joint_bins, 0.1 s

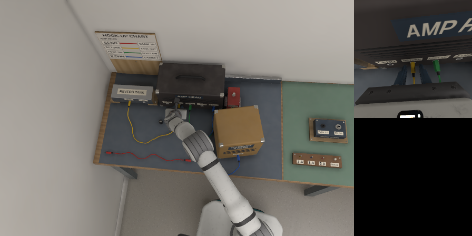R joints -47 66 80 89 -23 122, 624 480 59, 64 11 -76, 16 -99 -1, 32. Torso joints 596. Base. Camera 40 177 1609, 31 18 -93, 26 -96 -10

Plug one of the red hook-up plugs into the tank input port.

126 123 135 126 127 132 73 128 128 128 128
